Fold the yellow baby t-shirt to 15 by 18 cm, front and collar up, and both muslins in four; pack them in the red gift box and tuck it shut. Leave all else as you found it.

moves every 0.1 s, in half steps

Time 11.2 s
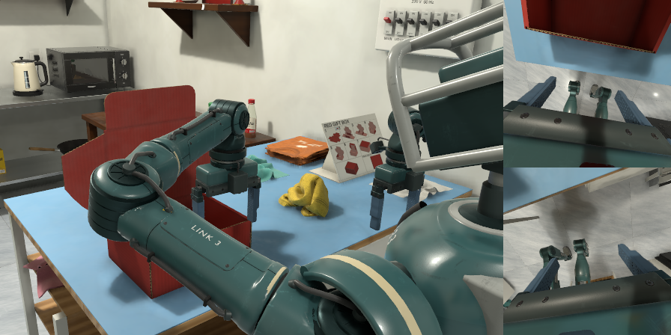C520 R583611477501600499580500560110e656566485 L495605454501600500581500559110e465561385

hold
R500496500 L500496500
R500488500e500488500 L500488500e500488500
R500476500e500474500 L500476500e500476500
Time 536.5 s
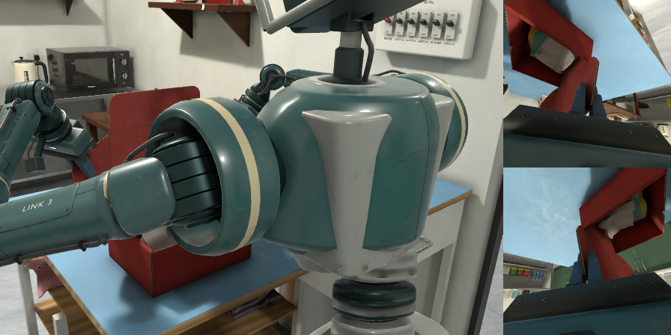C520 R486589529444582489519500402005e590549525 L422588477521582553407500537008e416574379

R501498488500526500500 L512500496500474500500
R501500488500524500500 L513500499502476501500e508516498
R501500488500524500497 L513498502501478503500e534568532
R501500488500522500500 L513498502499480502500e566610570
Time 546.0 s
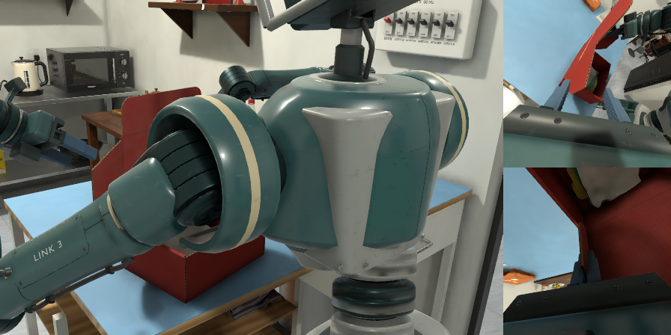C520 R481589515471586541418500443003e564543525 L427572454555557561583471452062e423589371

L500502500551554558500e495492489
L498500499532534535500
L500500500511512512500
hold
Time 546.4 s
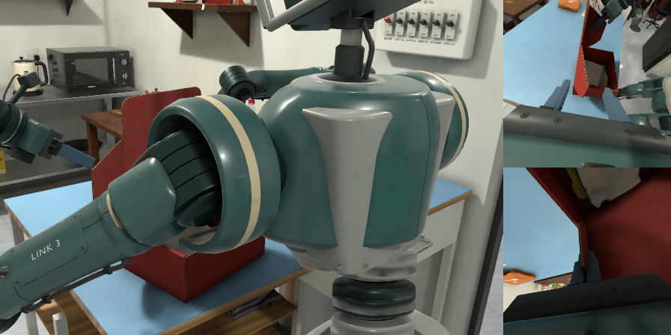C520 R481589515471586541418500443003e564543525 L427572454555557561574500433061e423588370

hold
L501502498498494503473
L503502499493488507500
L503504499489482512500
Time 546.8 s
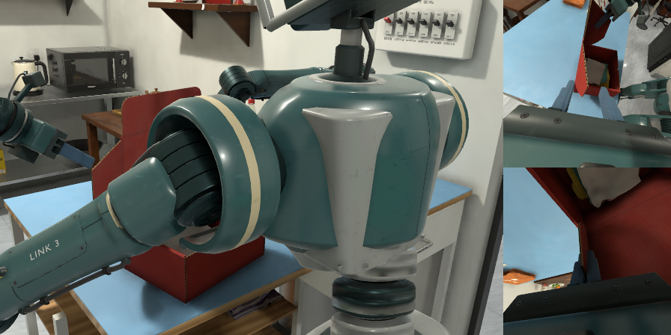C520 R481589515471586541418500443003e564543525 L427572454549561562578500437042e422588369

L503508499487476516500
L504510501486474514500
L504510505486474514500
L504512508489480512500
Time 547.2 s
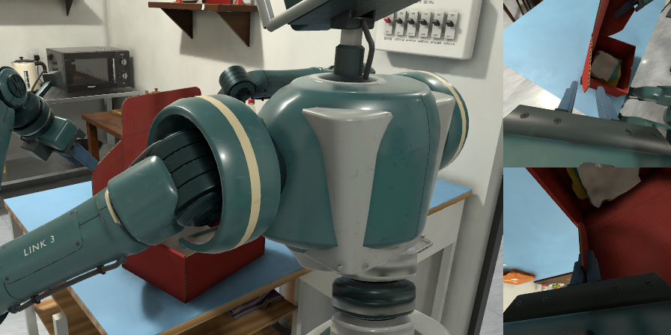C520 R481589515471586541418500443003e564543525 L428574455529573562588505453035e421585366

L506514509491488506500
L508518513492492504500
L509524518492494504500
L510528521493494503500
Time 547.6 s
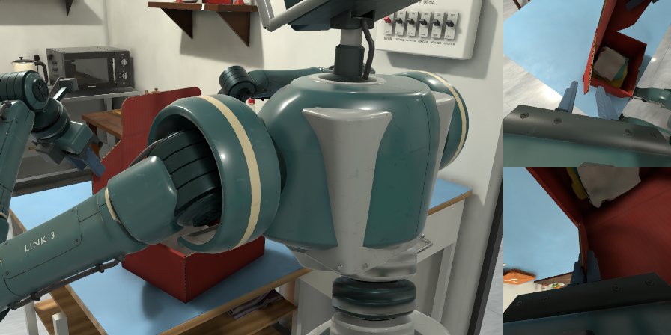C520 R481589515471586541418500443003e564543525 L430579458523577559591505458034e421585368

L509532523494494501500
L508536527493494503500
L507538529493494503500
L507530526496496502500
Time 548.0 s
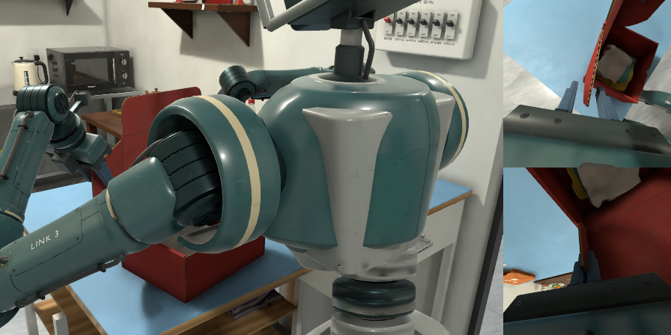C520 R481589515471586541418500443003e564543525 L432586463519580557592505462034e422587373

L504522519496498502500
L502512511
hold
hold
L500500500500500500474
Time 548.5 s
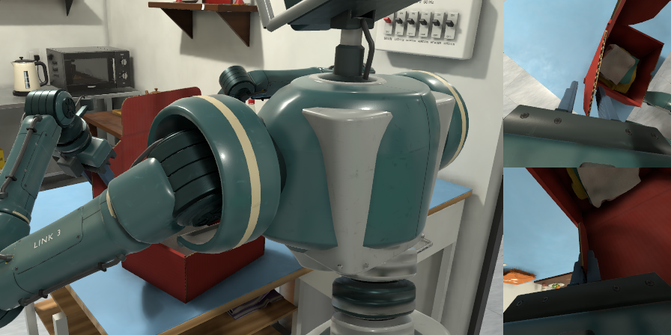C520 R481589515471586541418500443003e564543525 L433589466518581555592505462034e422588375

hold
hold
hold
hold
